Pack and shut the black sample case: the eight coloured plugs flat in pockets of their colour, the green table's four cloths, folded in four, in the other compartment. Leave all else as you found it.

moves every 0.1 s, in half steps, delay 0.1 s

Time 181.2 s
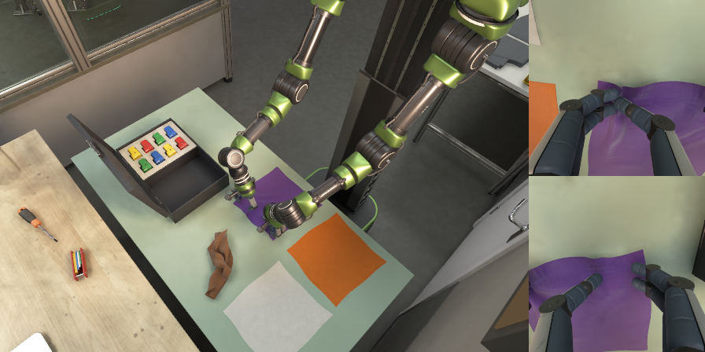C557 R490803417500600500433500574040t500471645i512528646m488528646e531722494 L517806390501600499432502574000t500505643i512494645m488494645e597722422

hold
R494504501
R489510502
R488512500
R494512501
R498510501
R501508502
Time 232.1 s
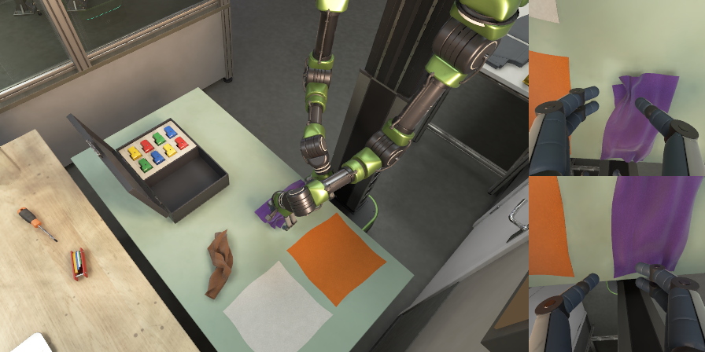C557 R562793424500600500432500574050t500466645i512533647m488534646e560733523 L523793396500600500433500574050t500534646i512467647m488467647e608728429

hold
hold
hold
hold
B502497500
B507487500
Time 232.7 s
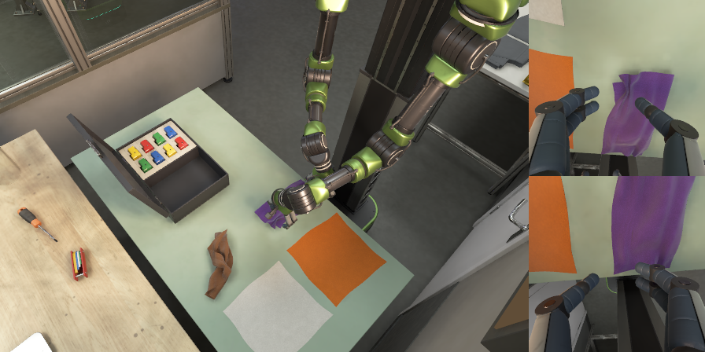C557 R561791424500600500433500574050t500466645i512533647m488534646e560733523 L523791396500600500433500574050t500534646i512467647m488467647e607728429

B514474500
B522461501
B527453501
B530447501
B529447500
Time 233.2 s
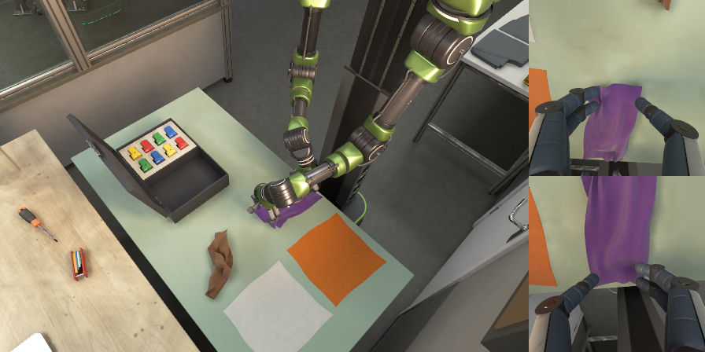C557 R543791431500600500432500574050t500466645i512533647m488534646e544733528 L505791402500600500432500574050t500534646i512467647m488467647e592728434

B527452501
B522462501
R511498498 B515473501
B507486500
hold
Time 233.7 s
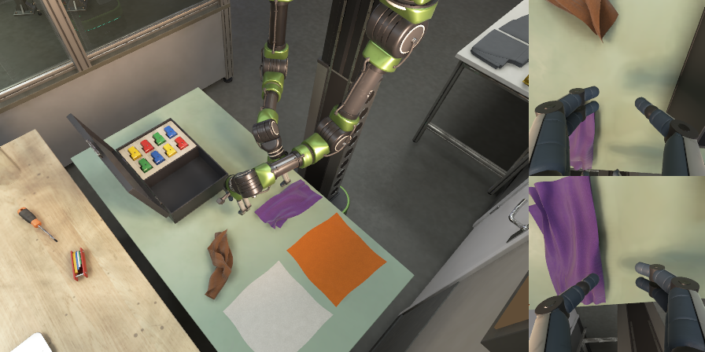C557 R520791438501600500432500574050t500466645i512533647m488534646e520733536 L482791409501600500432501574050t500534646i512467647m488467647e568728443

hold
hold
hold
hold
hold
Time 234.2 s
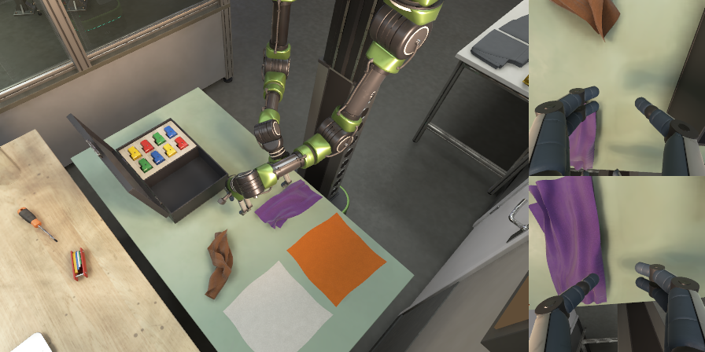C557 R521791438500600500432500574050t500466645i512533647m488534646e519733536 L483791409500600500432500574050t500534646i512467647m488467647e567728443

hold
hold
hold
hold
hold
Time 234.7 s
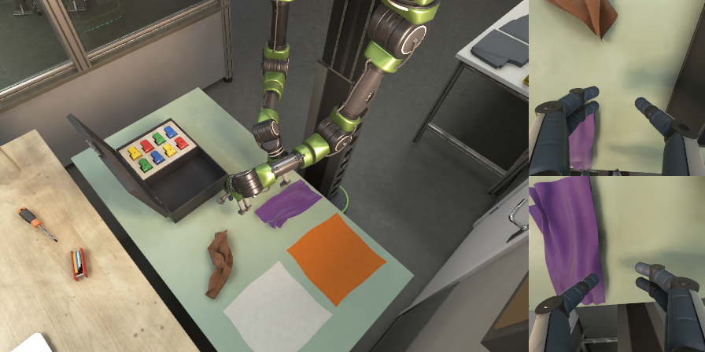C557 R521791438500600500432500574050t500466645i512533647m488534646e519733537 L482791409500600500432500574050t500534646i512467647m488467647e567728443

hold
R502500499500492500500t500502500i500498500m500499500 L506494494500498500500
R505500497500484500500 L513486483500496500500
R508500493500472500500t500506499i500496499m500496500 L525476468500492500500
R510500489500462500500t500501500i500499500m500499500 L532470457500488500500
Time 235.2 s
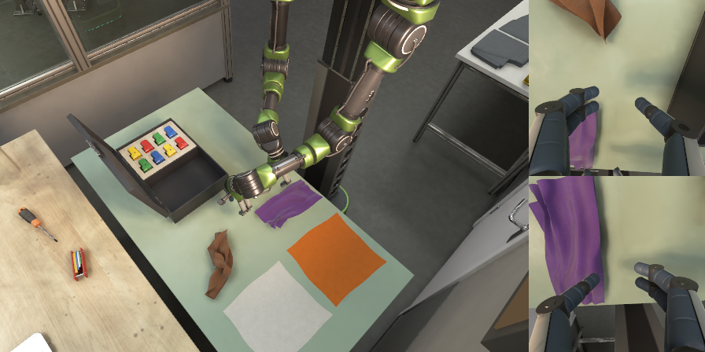C557 R521791438500600500429500570048t500468645i512532647m488533646e519733536 L483790408500600500431500573050t500534646i512467647m488467647e567728443

R512500488500456500500t500504500i500497500m500497500 L539468448500486500500
R511500487500452500500t500499500i500500501m500499500 L540468446500486500500
R511502487500452500500t500499500 L543474448500486500500
R512502486499452498500 L544480450500484500500
R512504486499452498500 L550486451500484500500
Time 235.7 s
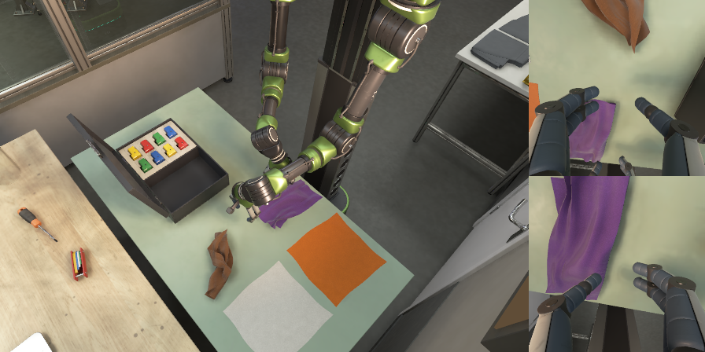C557 R523791435500600500411500545044t500470645i512530647m488531646e518733529 L491784397500600500425500566050t500534646i512467647m488467647e570728441

R514504485499452498500 L552488450500482500500
R514504485500452500500 L553490449499482498500
R514506485500452500500 L552492450499482498500
R514506485500452500500 L552492450499484498500
R512508486500452500500 L554494451500484500500
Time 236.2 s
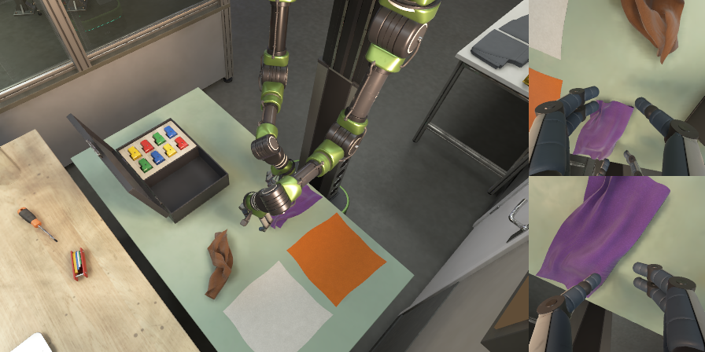C557 R525793431500600500401500512044t500469645i512531647m488531646e517731520 L501782386500600500417500556050t500534646i512467647m488467647e574729440

R512508486500452500500 L556494450498482501500
R513508483500452500500 L557494451498482501500
R513508483500452500500 L557494451499482498500
R513508483500452500500 L558494453499482498500
R513510483500452500500 L558496453499482498500
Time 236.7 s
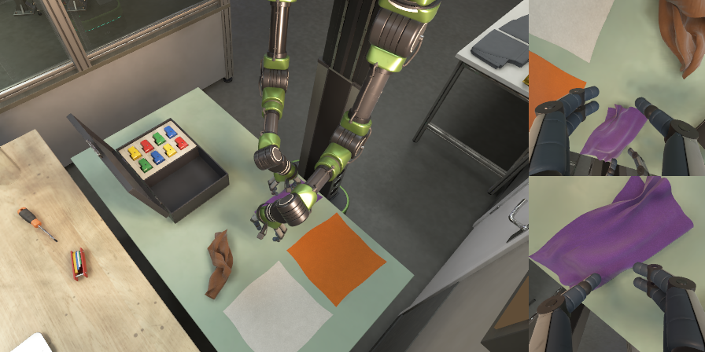C557 R528795427500600500402500479044t500469645i512531647m488531646e517728510 L512781376500600500411500546050t500534646i512467647m488467647e578729438

R514512485500452500500 L558496453500482500500
R514512485500452500500 L561496454500482500500
R514512485500452500500 L559496455500484500500
R512510486500460500500 L553498463500486500500
R510508489500468500500 L542498472499488498500
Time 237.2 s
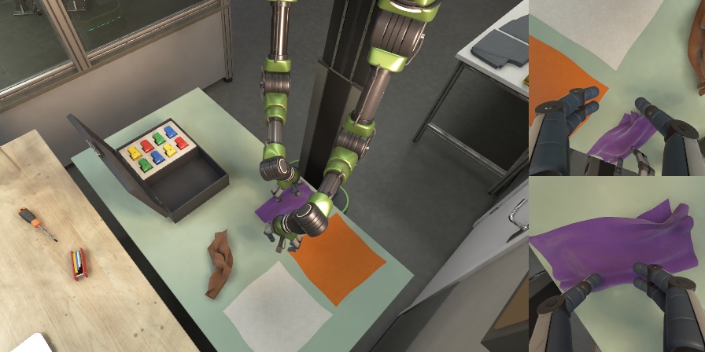C557 R530797424500600500415500447044t500469645i512531647m488531646e518724500 L524781366500600500406500534050t500534646i512467647m488467647e581729436

R506504494500480500500 L527498483
hold
hold
hold
hold
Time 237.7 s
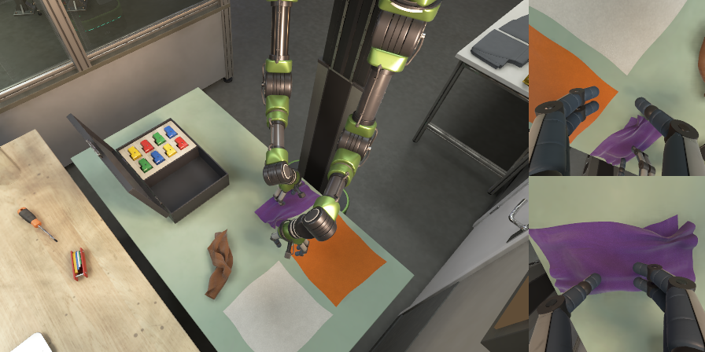C557 R531798422500600500422500438044t500469645i512531647m488531646e519721495 L528781362500600500405500530050t500534646i512467647m488467647e582729435

hold
hold
L499498505
hold
hold
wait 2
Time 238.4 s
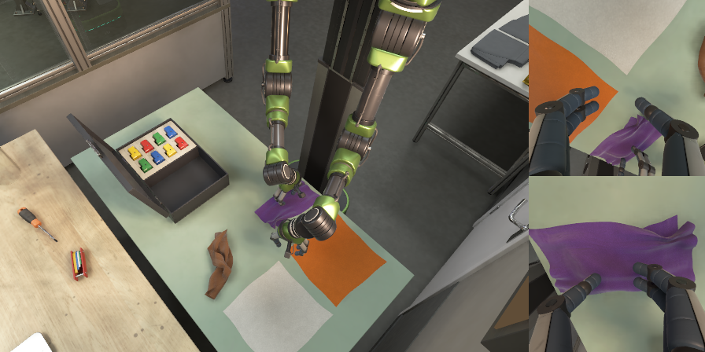C557 R531798422500600500422500438044t500469645i512531647m488531646e519721495 L528781363501600500405500530050t500534646i512467647m488467647e582729436

R501514497
R502528492
R504534491
R502532496
R502524499
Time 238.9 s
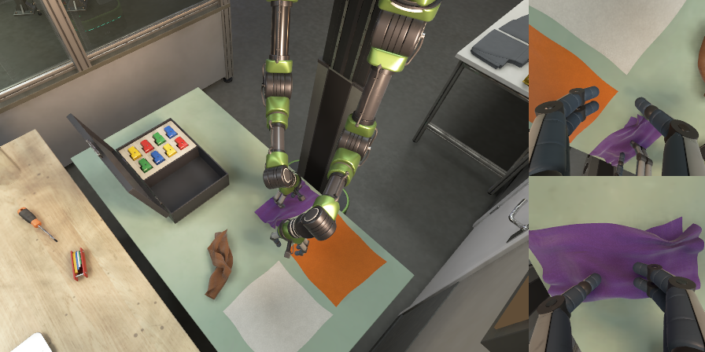C557 R532802421500600500422500438044t500469645i512531647m488531646e519719492 L528781363501600500405500530050t500534646i512467647m488467647e582729436

R500518504
R499512503
R500510504
hold
hold
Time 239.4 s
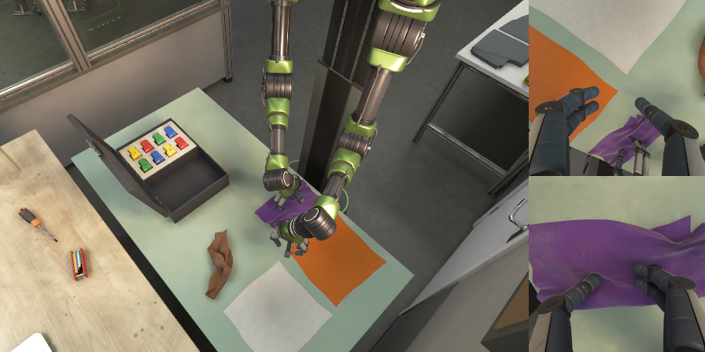C557 R532806421500600500422500438044t500469645i512530647m488531646e519718490 L528781363501600500405500530050t500534646i512467647m488467647e582729436

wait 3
Rt500502500i500498499m500497500
Rt500503500i500497500m500498500
Rt500506499i500495499m500496499
Rt500506498i500495499m500495499
Rt500506499i500495499
R499500503i500496500m500496500
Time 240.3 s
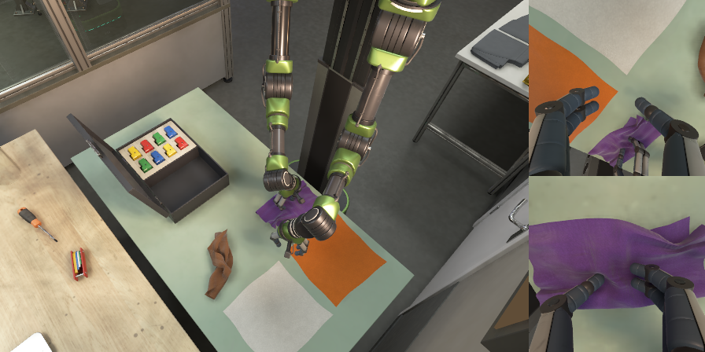C557 R532806420500600500422500438034t500475644i512525646m488526645e519718490 L528781363500600500405500530050t500534646i512467647m488467647e582729435

Rt500503500i500496500
Rt500503500i500496500m500497500
Rt500503500m500497500
Rt500503500i500497500m500497500
Rt500503500i500497500m500497500
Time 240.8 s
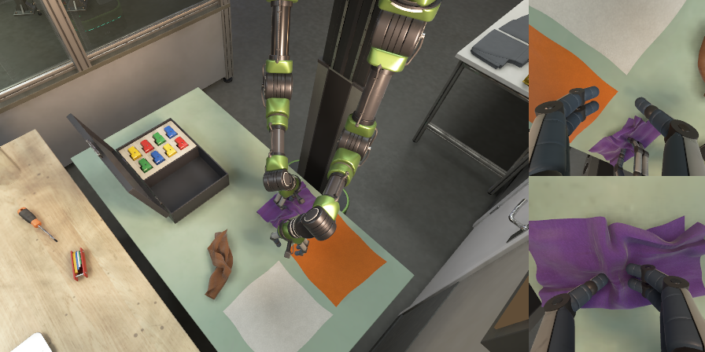C557 R532806420500600500422500438025t500480644i512521645m488522645e519717490 L528781363500600500405500530050t500534646i512467647m488467647e582729436

R502498503t500503500i500497500m500497500
Ri500497500m500497500
Rt500503500i500497500m500497500
R499498503i500497500m500497500
Rt500503500i500497500
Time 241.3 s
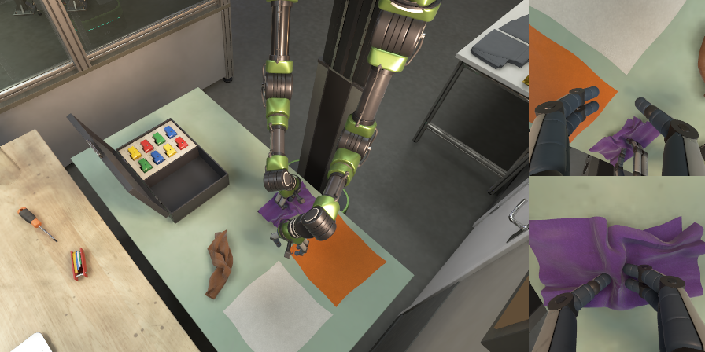C557 R532806420500600500422500438016t500484644i512516645m488517645e519718490 L528781363500600500405500530050t500534646i512467647m488467647e582729436

Ri500497500m500497500
Rt500503500i500497500
Rt500503499m500497499
Rt500503499i500497499
Rm500497500
hold
Rt500501500
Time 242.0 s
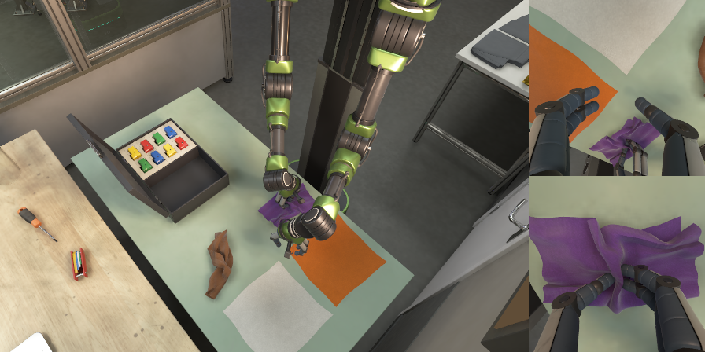C557 R532806420500600500422500438008t500488643i512512645m488513645e519718490 L528781363500600500405500530050t500534646i512467647m488467647e582729436

Rt500501500i500498500
Rt500502500
Rm500499500
Ri500498500
Rt500502500m500498500
Ri500498500
hold
Rt500502499i500497499m500498499
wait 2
Ri500498500m500498500
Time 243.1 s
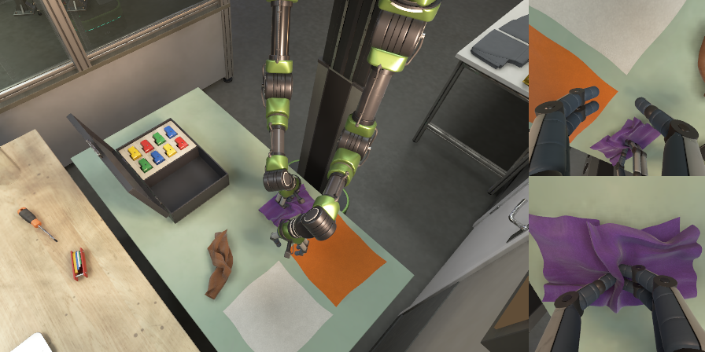C557 R532806420500600500422500438002t500491643i512509645m488510645e519718490 L528781363500600500405500530050t500534646i512467647m488467647e582729436

Rt500502500
R500496504
hold
Rt500503499i500497499m500498499
R499498503
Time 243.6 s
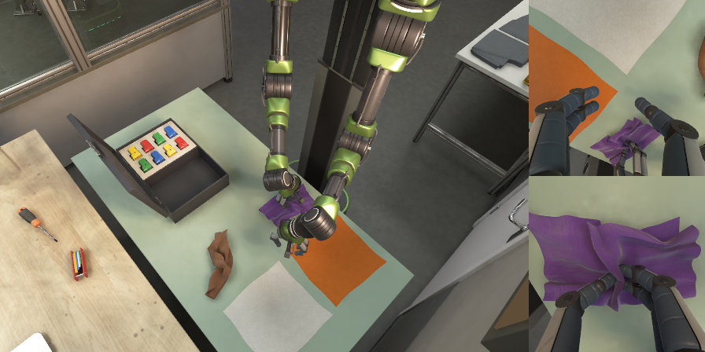C557 R532806421500600500422500438001t500491644i512509646m488510645e519718490 L528781363500600500405500530050t500534646i512467647m488467647e582729436

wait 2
R499490503
R499480503498500501500
R500466504498500504500t500501500m500499500
R500458504498500504500t500501500
R502450503496502505500i500499500
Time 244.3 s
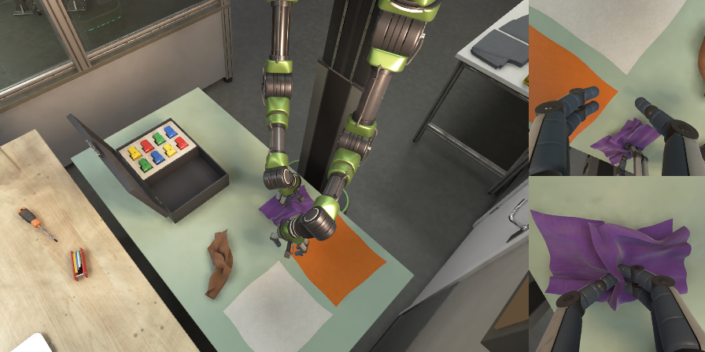C557 R532803421499600499422499438000t500492644i512508645m488509645e519719492 L528781363501600500405500530050t500534646i512467647m488467647e582729436

R502446503492502507500i500499500m500499500
R500446504492504510500
R501446506488506512500m500498500
R500446507487508513500t500501500i500499500
R501446506487510513500
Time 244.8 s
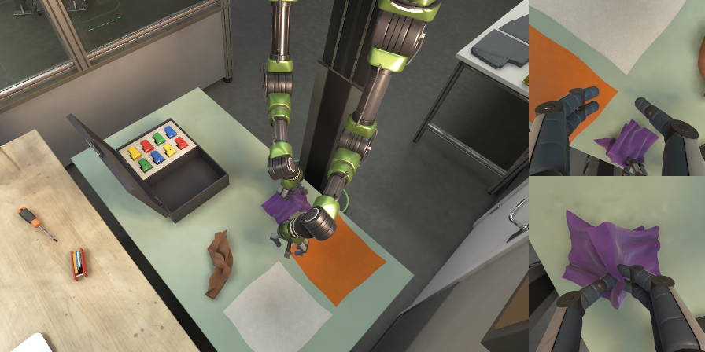C557 R532792421493600494420491440000t500492644i512507645m488508645e520723499 L528781363500600500405500530050t500534646i512467647m488467647e582729436

R499446505487512513500t500502500i500498500
R497448507489516509500
R494448506490520506500
R492448507490524503500t500502499i500498499m500498499
R490448506491526501500
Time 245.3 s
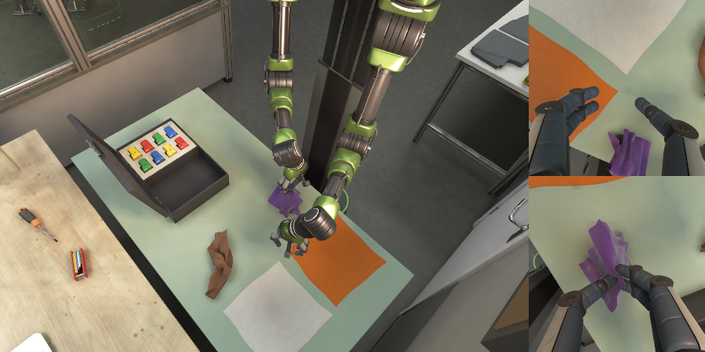C557 R531782421485598487416481450000t500493644i512507646m488508646e521726506 L528781363500600500405500530050t500534646i512467647m488467647e582729435

R488450507491526501500
R488458507493524500500m500498500
R489466504493520500500
R491478505
hold
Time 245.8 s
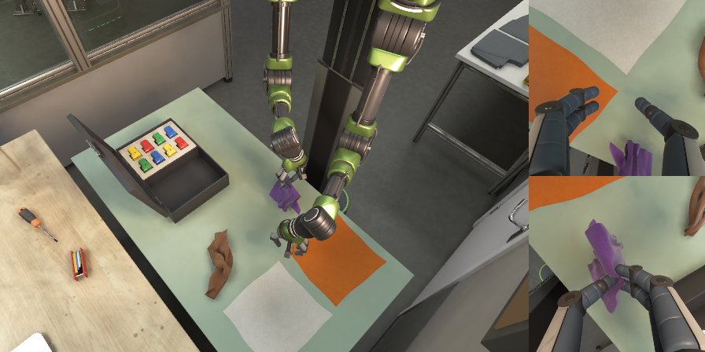C557 R529773422483597484409478466000t500493644i512506645m488507646e520728510 L528781363500600500405500530050t500534646i512467647m488467647e582729435

hold
hold
hold
hold
hold
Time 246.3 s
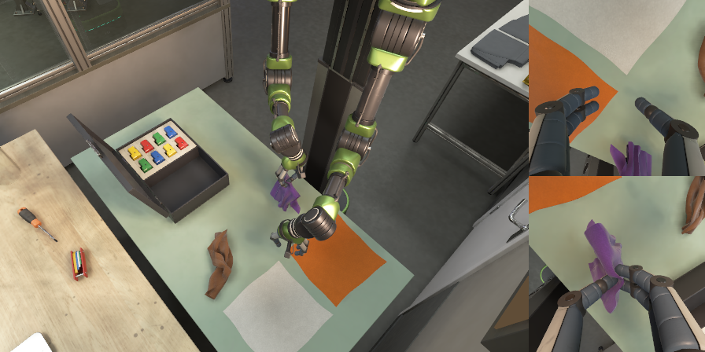C557 R528772422483597484408478467000t500493644i512506645m488507646e520728511 L528781363500600500405500530050t500534646i512467647m488467647e582729435

hold
hold
hold
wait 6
R491496501499508498500
R481492500500516496500
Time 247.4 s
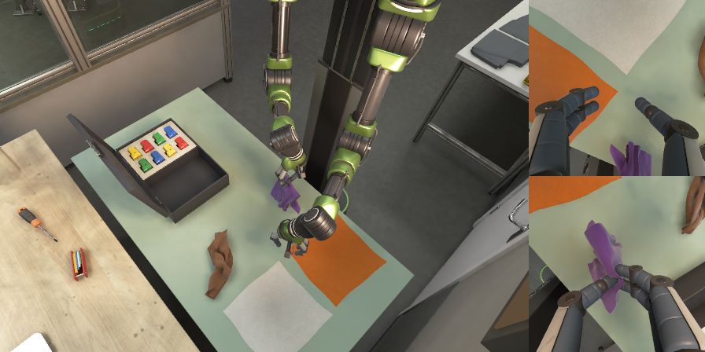C557 R528772422483597484408478468000t500493644i512506645m488507646e520728511 L528781363500600500405500530050t500534646i512467647m488467647e582729435

R464486498500528493500
R452482498501538490500
R442480497500544488500
R439480495500546488500
R436482494500548488500
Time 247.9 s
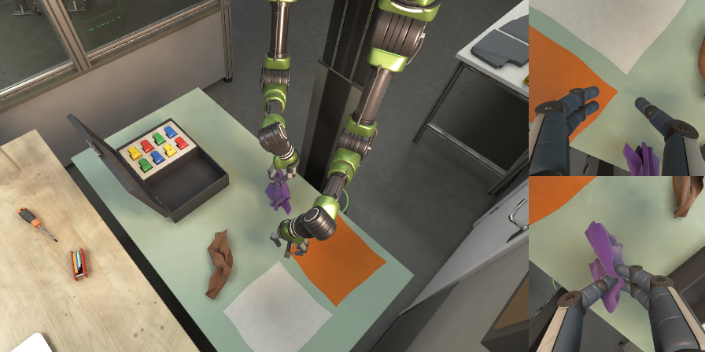C557 R520769421485598488402484488000t500493644i512506645m488507646e518728511 L528781363500600500405500530050t500534646i512467647m488467647e582729435

R436486494500548488500
R435490493499548487500
R435494493500546488500
R433496489501546490500
R431496486501548490500
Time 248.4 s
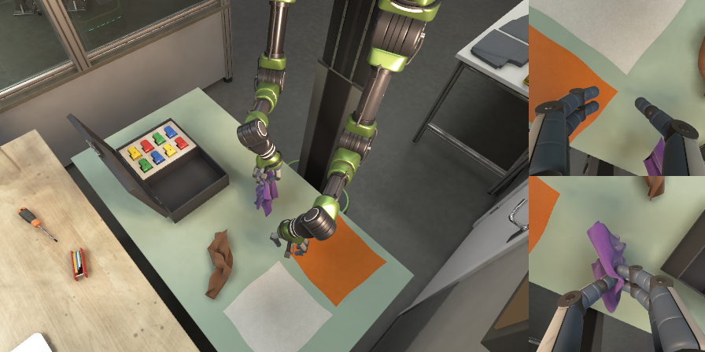C557 R507767419491599492403493521000t500493644i512506645m488507646e513728511 L528781363500600500405500530050t500534646i512467647m488467647e582729435

R429498482502548492500
R426498482504548491500
R423498481504548491500
R421498485504548491500
R417498490503544493500
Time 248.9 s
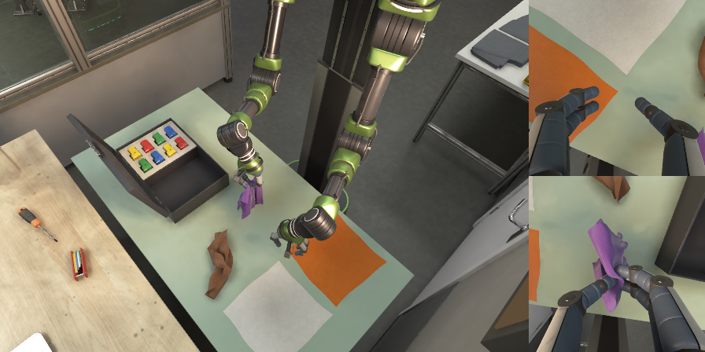C557 R492767415496600497415498552000t500493644i512506645m488507646e508726507 L528781363500600500405500530050t500534646i512467647m488467647e582729436

R415500498503540493500
R414504508502532496500
R413508515501524497500
R426510517502516499500
R442508516500510500500
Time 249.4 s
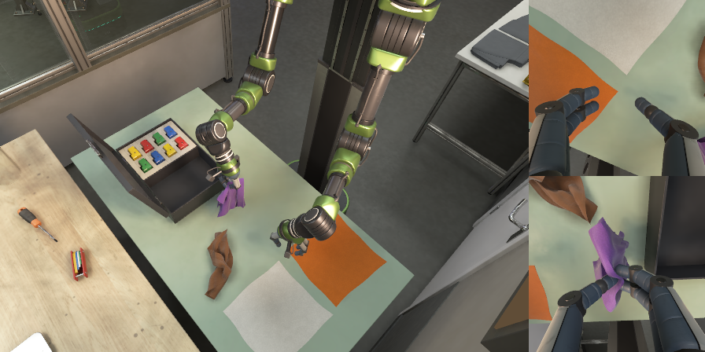C557 R475768416500600500430500571000t500493644i512506645m488507646e502724505 L528781363500600500405500530050t500534646i512467647m488467647e582729436

R465504512500506500500
hold
hold
R499498503
hold
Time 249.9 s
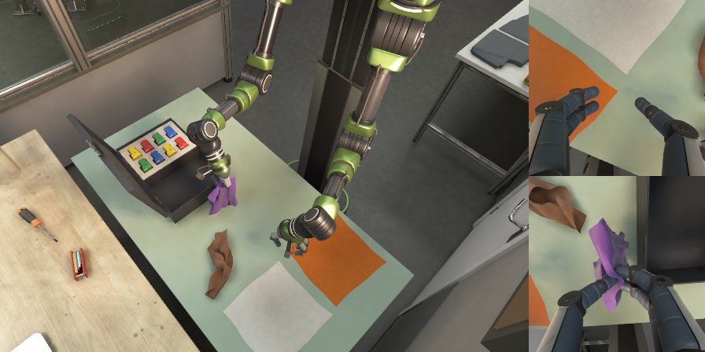C557 R469769417500600500433500574000t500493644i512506645m488507646e499724505 L528781363501600500405500530050t500534646i512467647m488467647e582729436

hold
hold
hold
hold
hold
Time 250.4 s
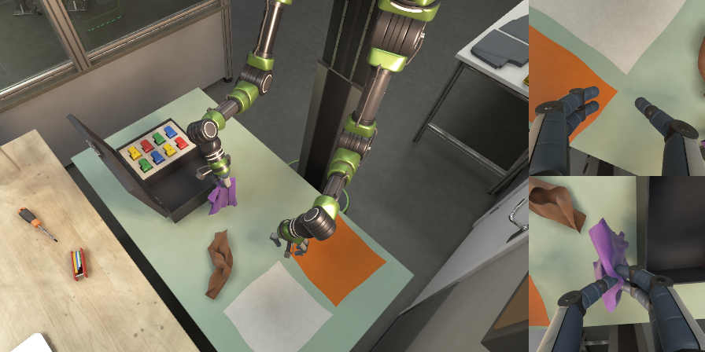C557 R469769417500600500433500574000t500493644i512506645m488507646e499724505 L528781363501600500405500530050t500534646i512467647m488467647e582729436

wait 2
R494500509
R487500517
R477504528
R471506536
R467508541
R464510545
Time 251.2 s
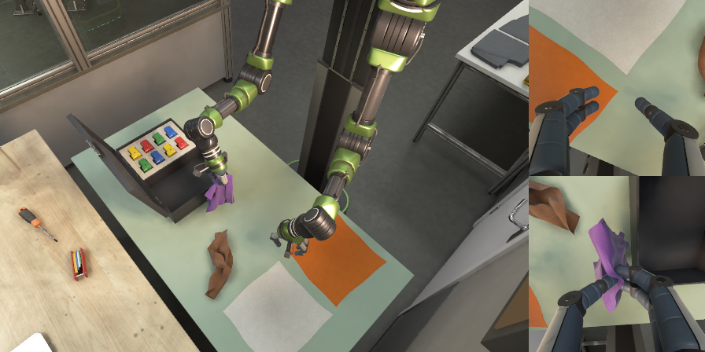C557 R465770421500600500433500574000t500493644i512506645m488507646e498724507 L528781363500600500405500530050t500534646i512467647m488467647e582729436

R464510545
R463512543
R463512543
R465514542
R465516542
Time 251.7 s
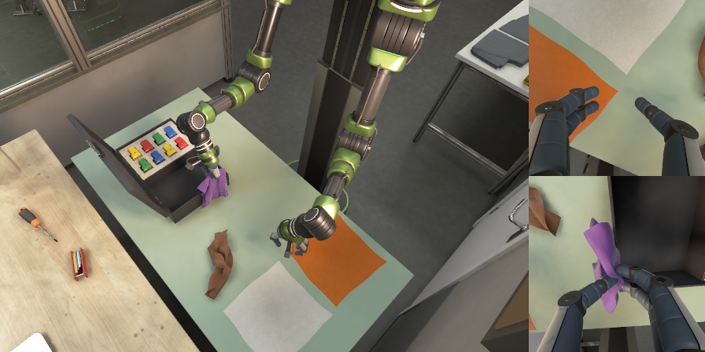C557 R458772429500600500433500574000t500493644i512506645m488507646e497726512 L528781363501600500405500530050t500534646i512467647m488467647e582729436

R465518542
R465520542
R465522540
R465522540
R467524539
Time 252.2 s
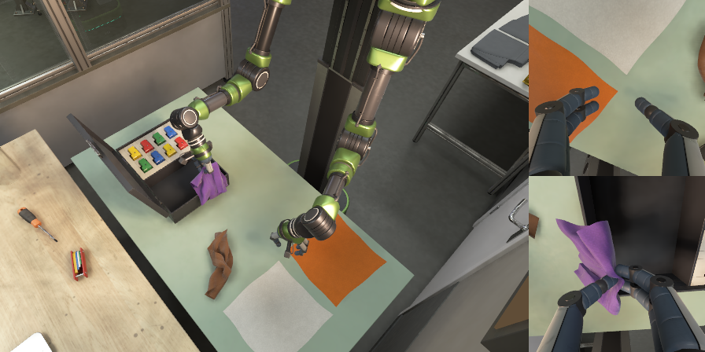C557 R450777438500600500433500574000t500493644i512506645m488507646e496727516 L528781363501600500405500530050t500534646i512467647m488467647e582729436

R468524540
R468526540
R467526539
R467528539
R469530537
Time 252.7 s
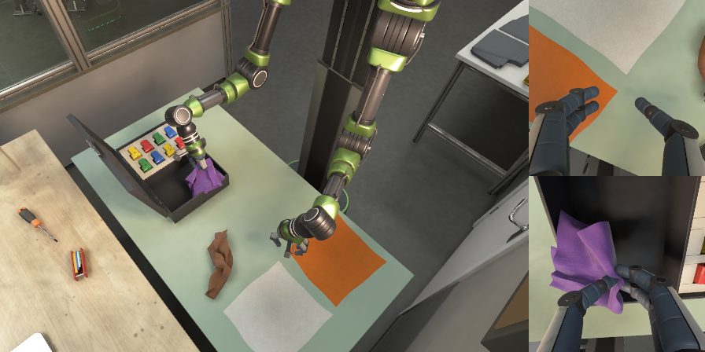C557 R444782445500600500433500574000t500493644i512506645m488507646e495727518 L528781363501600500405500530050t500534646i512467647m488467647e582729436

R470534535
R475538532
R477542528
R481544523
R485546521
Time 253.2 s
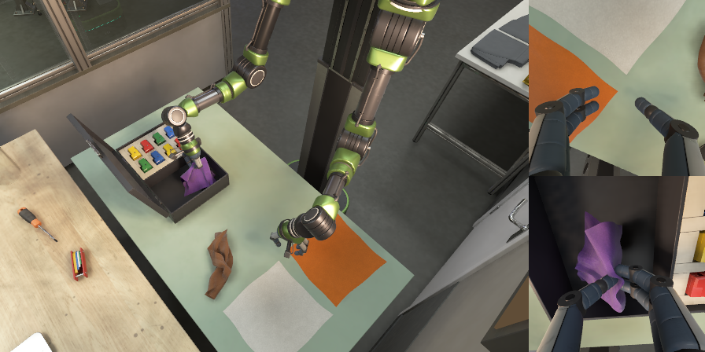C557 R438790451500600500433500574000t500493644i512506645m488507646e493727520 L528781363501600500405501530050t500534646i512467647m488467647e582729436

R487540517500500500500
R491534512
R495520508
hold
hold
